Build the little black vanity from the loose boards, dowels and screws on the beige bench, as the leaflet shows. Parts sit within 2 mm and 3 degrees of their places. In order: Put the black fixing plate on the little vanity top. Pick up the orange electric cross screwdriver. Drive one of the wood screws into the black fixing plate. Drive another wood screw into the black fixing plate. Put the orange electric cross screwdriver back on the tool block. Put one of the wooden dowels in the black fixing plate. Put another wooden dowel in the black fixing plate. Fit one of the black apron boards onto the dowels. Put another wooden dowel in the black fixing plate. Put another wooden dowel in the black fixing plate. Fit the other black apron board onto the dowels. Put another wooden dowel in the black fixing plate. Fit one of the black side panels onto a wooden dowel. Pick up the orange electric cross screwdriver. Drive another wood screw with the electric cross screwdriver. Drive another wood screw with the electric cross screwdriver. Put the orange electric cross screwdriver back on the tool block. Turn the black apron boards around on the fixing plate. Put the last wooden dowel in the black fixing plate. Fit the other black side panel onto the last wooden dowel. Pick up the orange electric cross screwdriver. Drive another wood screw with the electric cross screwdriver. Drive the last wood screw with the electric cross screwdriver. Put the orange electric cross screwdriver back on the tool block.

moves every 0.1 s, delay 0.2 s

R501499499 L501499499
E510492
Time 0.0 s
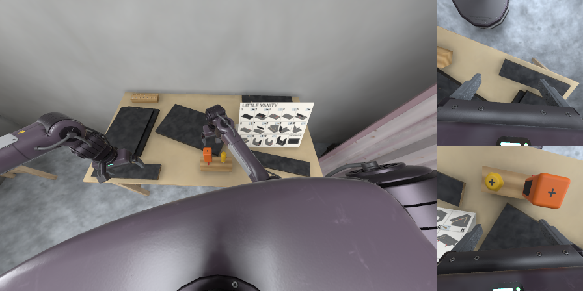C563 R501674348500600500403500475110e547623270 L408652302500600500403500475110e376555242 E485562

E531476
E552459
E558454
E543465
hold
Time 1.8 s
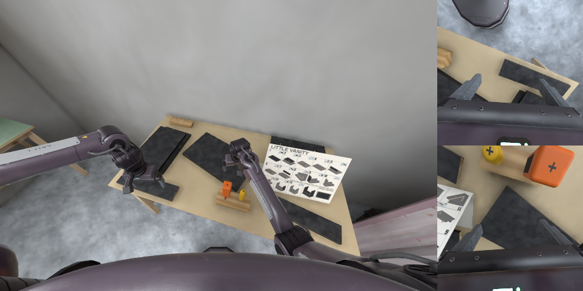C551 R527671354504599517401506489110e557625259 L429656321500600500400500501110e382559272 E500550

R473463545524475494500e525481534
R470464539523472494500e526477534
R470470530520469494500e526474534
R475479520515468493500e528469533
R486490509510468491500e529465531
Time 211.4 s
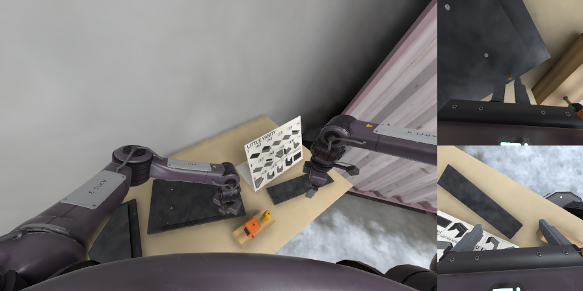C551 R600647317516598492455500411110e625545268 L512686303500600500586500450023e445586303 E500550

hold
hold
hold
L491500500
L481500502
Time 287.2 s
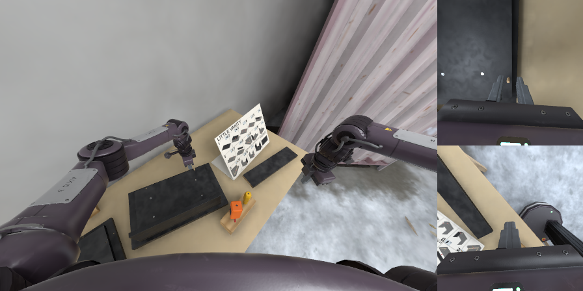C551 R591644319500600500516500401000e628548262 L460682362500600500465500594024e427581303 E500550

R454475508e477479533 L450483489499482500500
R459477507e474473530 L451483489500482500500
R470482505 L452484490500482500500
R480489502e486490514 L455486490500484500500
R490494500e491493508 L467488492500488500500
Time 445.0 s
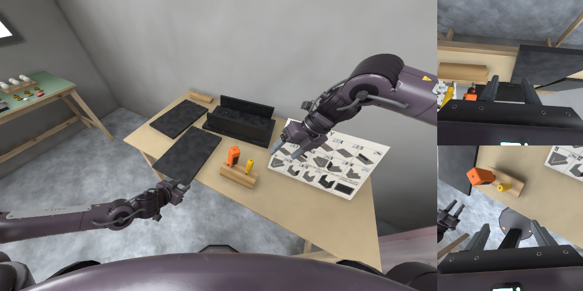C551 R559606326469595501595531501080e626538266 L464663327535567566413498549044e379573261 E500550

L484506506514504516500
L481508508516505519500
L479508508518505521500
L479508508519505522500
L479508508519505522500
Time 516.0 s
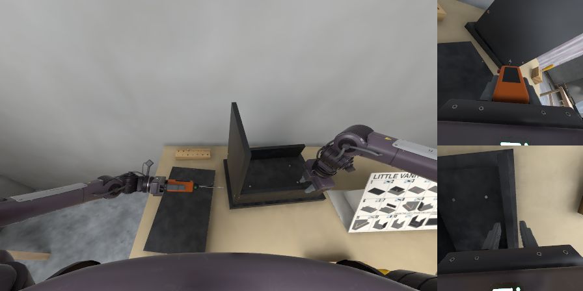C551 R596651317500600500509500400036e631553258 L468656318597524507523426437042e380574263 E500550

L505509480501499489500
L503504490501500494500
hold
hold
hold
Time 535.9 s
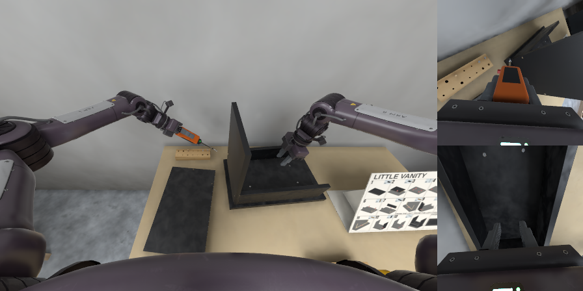C551 R575641343478598498508500400036e619549280 L471632372570571506560445442042e402558295 E500550

hold
L499498498501500499500
hold
R500501499 L499501498
R500507499e497508502 L500507498e505507504
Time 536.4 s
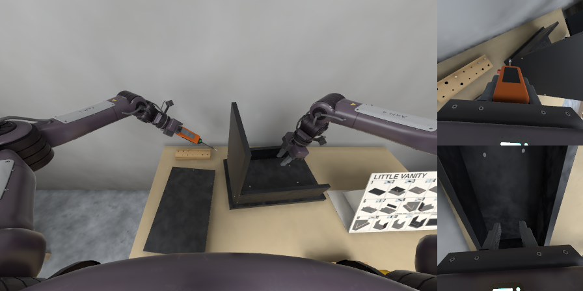C551 R575641343478598498508499400036e619549280 L471632372570571506560446441042e402558295 E500550

R500516498e498516503 L500515499e505514504
R500522498e497520503 L500520499e505519504
R500518499e497518503 L500517499500500500500e504517503
R500517499e498519503 L499516498e503519503
R499518498e498520503 L499516498e504520503
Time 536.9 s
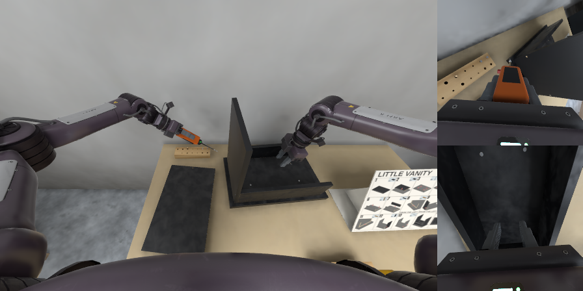C551 R575643343478598498508499400036e619550280 L472634372570571506560445442042e402558295 E500550

R499516498e498517503 L499515498e504517503
R500514499e497515503 L500513499e504515503
R500512499e498516502 L500512499e503516502
R500507499e498513502 L500507498e502513502
hold
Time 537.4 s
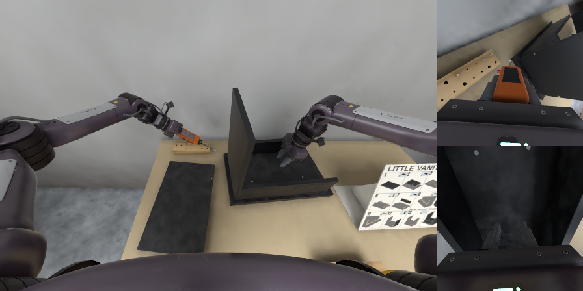C551 R575643343479598498508500400036e619549280 L472633372570571506560446442042e402557295 E500550

hold
hold
hold
R497493502500500501500 L500499491500500499500
R494484505 L499500482500500497500
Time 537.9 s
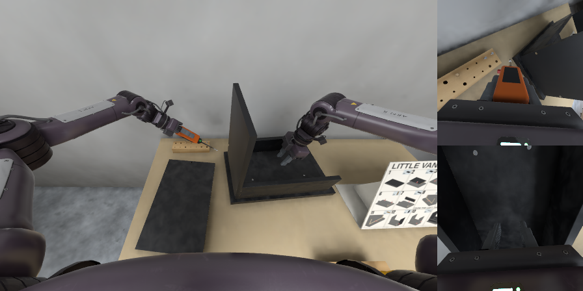C551 R575641343479598498508500400036e619549280 L472631372570571506560446442042e402558295 E500550

R490473509500500502500 L498501470501500495500
R487466513500500503500 L498502459501500494500
R482467519500500505500 L498502453501500493500
R477475525500500506500 L498503451501501492500
R473488531500500507500 L497505457501501488500
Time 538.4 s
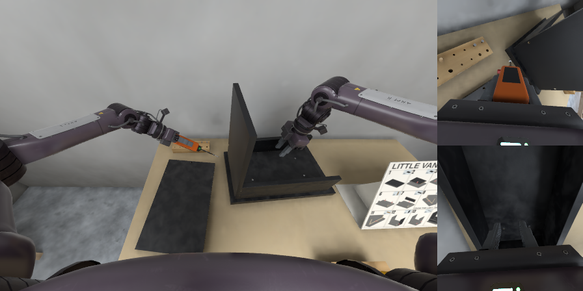C551 R570628349474597498508500400036e617546282 L471632358575566507556442441042e392560286 E500550

R471501533499500508500 L497508465501501483500
R473512531499500508500 L496511475502500478500
R478519526500500507500 L495513485502500475500
R485518517 L494512497503501475500
R491513510501501502500 L495509510503500478500
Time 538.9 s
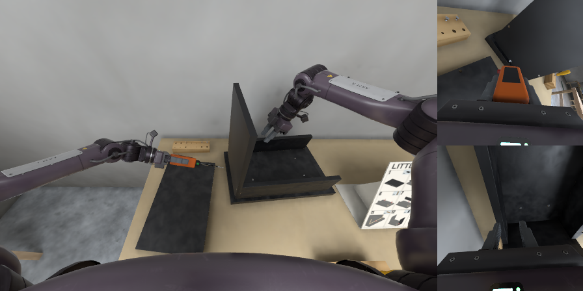C551 R556627366461592496508499400036e603547296 L470637339592539508536429439042e381567268 E500550

R497507504 L497507525502500484500
R501502500500500501500 L499505537501500489500
L500502543501500491500
L500502541501500493500
L500500531501499495500
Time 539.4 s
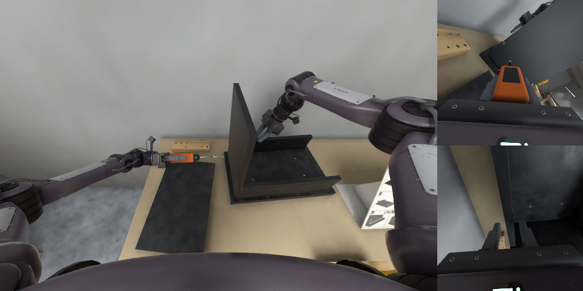C551 R552633371458591496508500400036e596551300 L467642351599507508510423437042e390584274 E500550

L501498520501499497500
L501498508
hold
L500498499
hold
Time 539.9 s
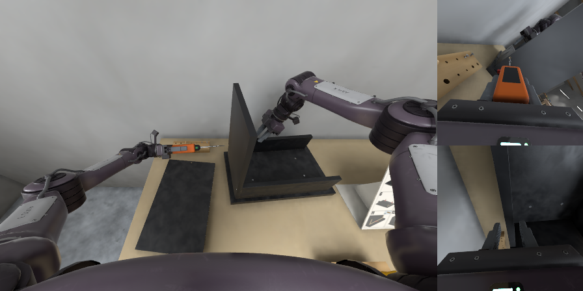C551 R552633371458591497508500400036e596551300 L467643364600500508505424436042e404591284 E500550

R500500498
R500503498 L502498499
R499508497 L504498499
R499514497 L507498500
R499518497 L509498500
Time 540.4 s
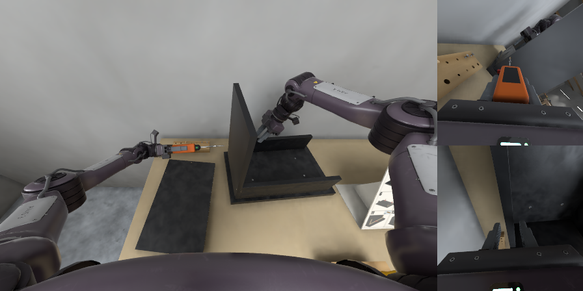C551 R552634371458591497508500400036e596551300 L467643364600500508505424436042e404591285 E500550

R500518498501500500500e494507502 L508498499499500499500
R500515498 L505497499
R500509498
R500505498 L501498498
hold
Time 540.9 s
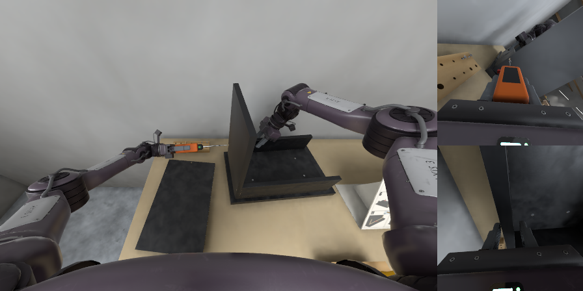C551 R551643370458591497508500400036e595555300 L470643365600499508505423437042e405592285 E500550

hold
R500499497500500500464
hold
hold
hold
hold
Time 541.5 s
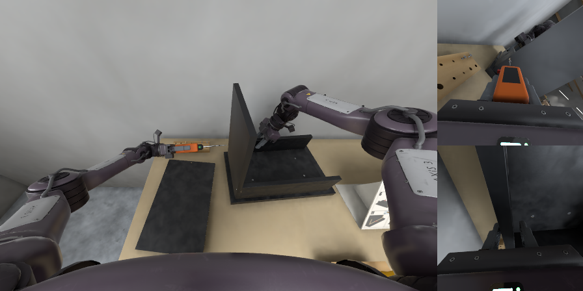C551 R551644370458591497508500400036e595556300 L470643364600499508505423437042e405592285 E500550

hold
R501499496
hold
hold
R500501496
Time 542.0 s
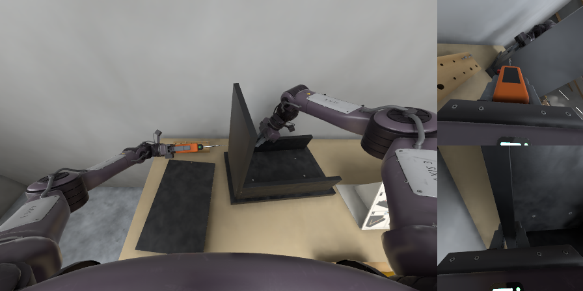C551 R551644370458591497508500400018e595556300 L470643364600499508505423437042e405592285 E500550

R499503496
R498506495
R497510495
R496511495
R496513495
hold
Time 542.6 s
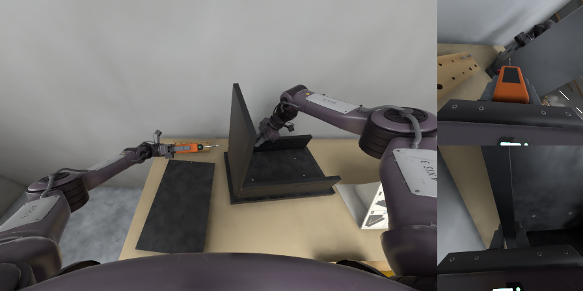C551 R551644371458591497508501400018e594556301 L470643365600499508505423436042e405592285 E500550

hold
hold
hold
L500498501
hold
hold
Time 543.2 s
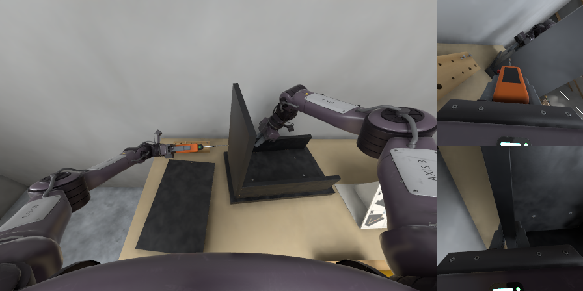C551 R551644372458591497508501400018e593556302 L470643365600499508505423437042e406592286 E500550

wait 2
L501499499
L502500499
L503500499
L504499499
L505499499
L504499500
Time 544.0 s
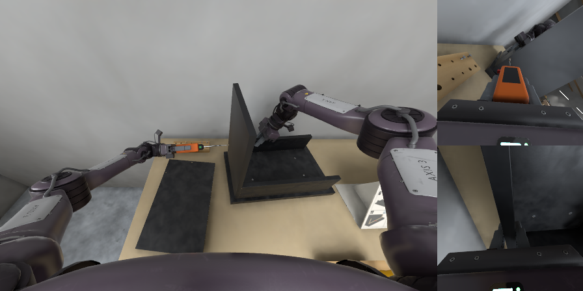C551 R551644372458591497508501400018e593556302 L471643365600499508505423437042e406592287 E500550

L505499500
L505498500
L505498500
L505499500
L505499500
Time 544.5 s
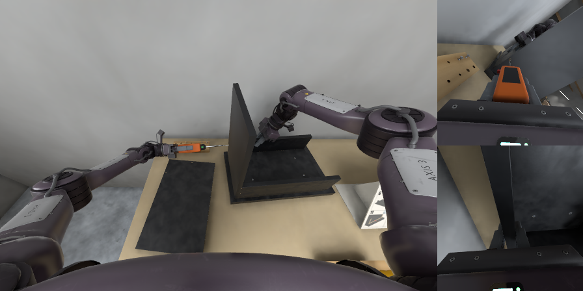C551 R551644372458591497508501400018e593556302 L474643365600500508505423437042e407592287 E500550

L504499500
hold
hold
hold
L501499499
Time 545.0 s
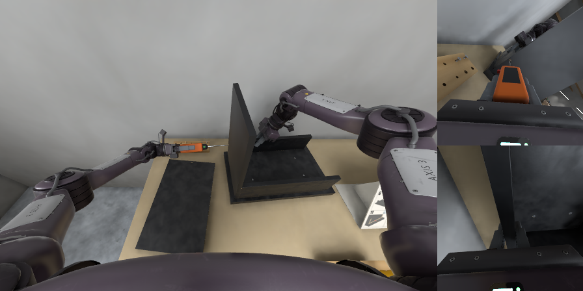C551 R551644372458591497508500400018e593556302 L476643366600499508505423437042e407593287 E500550

L504499499
L507499500
L507499500
L510498500
L512498500
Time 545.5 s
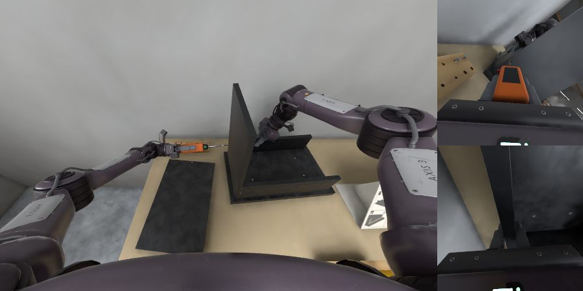C551 R551644372458591497508501400018e593556302 L477643366600500508505423437042e408593287 E500550

L515498500
L517498500
L518498500
L519497500
L520497500
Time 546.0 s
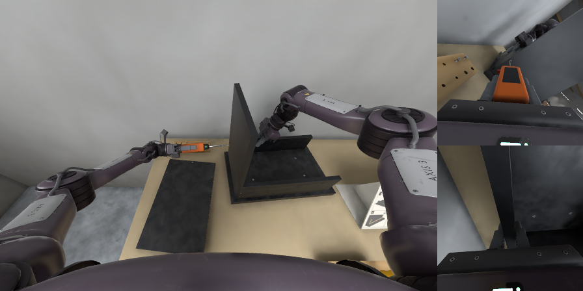C551 R552644372458591497508501400018e594557302 L478644366600499508505423437042e409593288 E500550

hold
L520498501
L521498501
hold
hold
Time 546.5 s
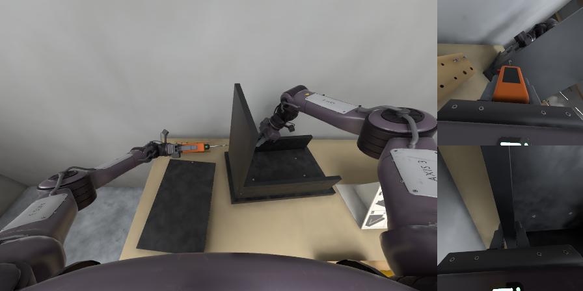C551 R553644372458591497508501400018e595557302 L479644366600499507504423437042e410593288 E500550

L521498501
hold
L521498501
hold
L521498501
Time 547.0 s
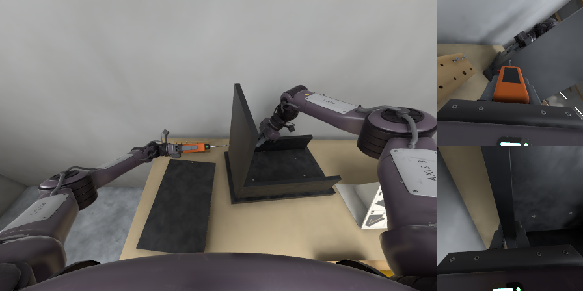C551 R553644372458591497508501400018e595557302 L479644366600499507504422437042e411593288 E500550

hold
hold
L521498501
hold
hold
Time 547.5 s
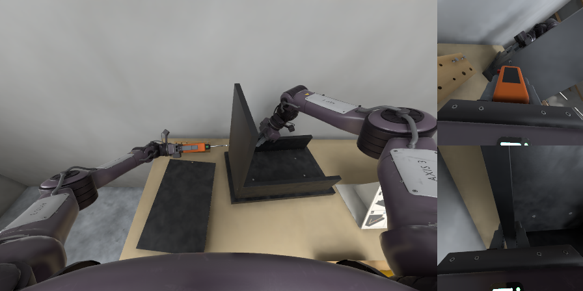C551 R553644372458591497508501400018e595557302 L480644366600499507504422437042e411593288 E500550

hold
L521498501
hold
hold
hold
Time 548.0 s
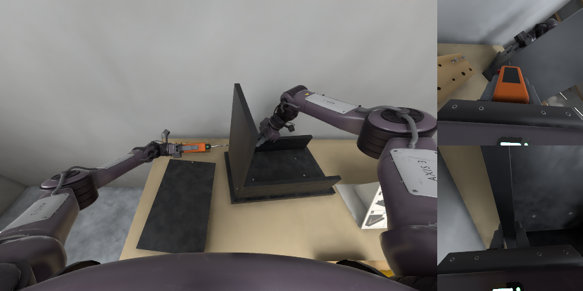C551 R553644372458591497508501400018e595557302 L480644366600499507504422437042e411593288 E500550

L520498501
L520498501
L520498501
L520498501
L520498501
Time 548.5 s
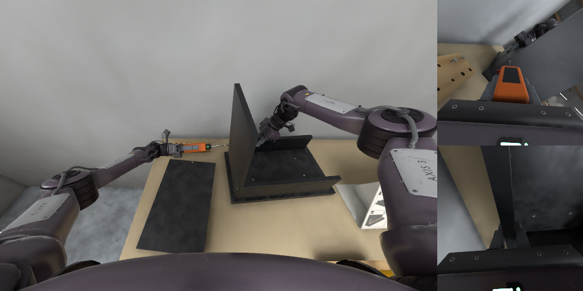C551 R553644372458591497508501400018e595557302 L481644366600499507504422437042e411593289 E500550

L521498501
hold
hold
hold
L520498501
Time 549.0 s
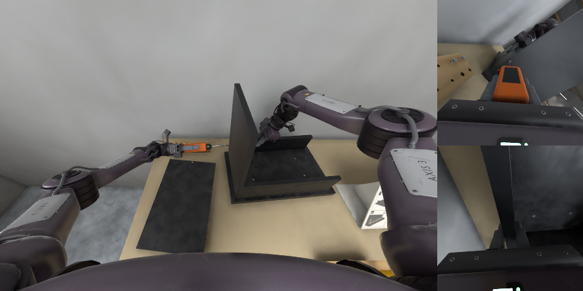C551 R553644372458591497508501400018e595557302 L481644366600499507503422437042e411593289 E500550

L521498501
hold
hold
hold
hold
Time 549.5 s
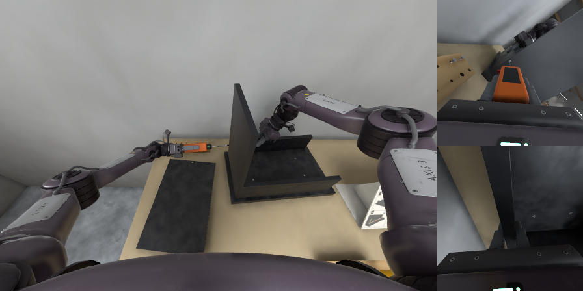C551 R553644372458591497508501400018e595557302 L482644366600499507503422438042e412593289 E500550

L521498501
hold
hold
hold
hold
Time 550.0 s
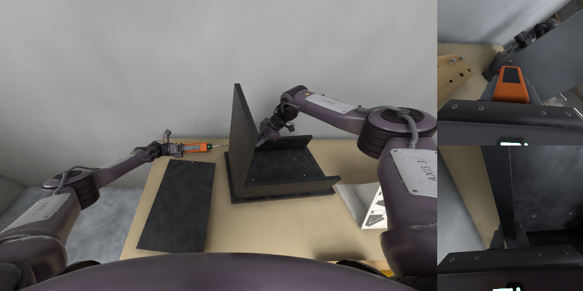C551 R553644372458591497508501400018e595557302 L482644366600499507503422438042e412593289 E500550

L521497501
hold
hold
hold
L520498501
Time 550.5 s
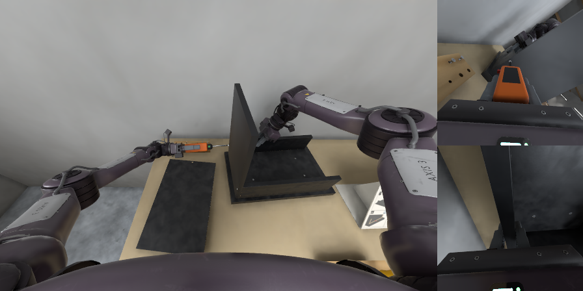C551 R553644372458591497508501400018e595557302 L483644366600499507504422438042e412593289 E500550

L520498501
L520498501503499501500
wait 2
R496510495 L515498500
R497508495 L509498499
R498505495 L500498499
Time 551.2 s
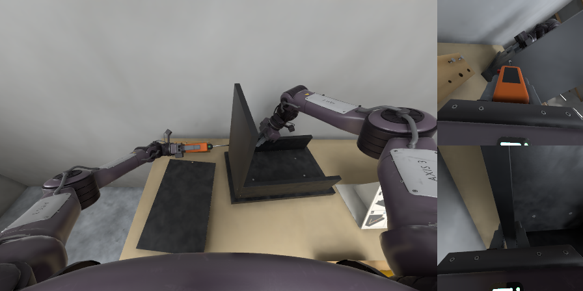C551 R553644372458591497508501400018e595557302 L483644366600499507503421438042e412593289 E500550

R500503495500500500518 L490498497
R501501495 L481497493501500501500
R502499495 L475496486500501500500
R502498495 L484494474501503500500
L495492462501505500500
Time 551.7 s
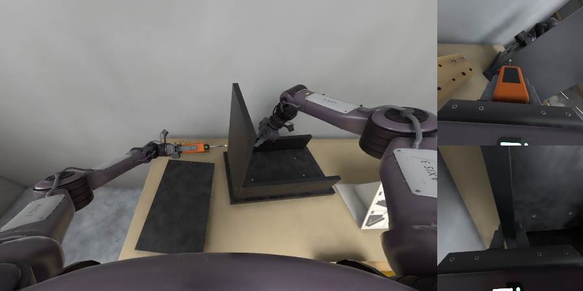C551 R551644370458591497508501400018e594556300 L477643364600500508505423437042e406592285 E500550

L504490453500506499500
R501499499 L508490448500507499500
R501495499 L510490445500508500500
R500488499 L510490445500508500500
R500480498 L510490446500508499500
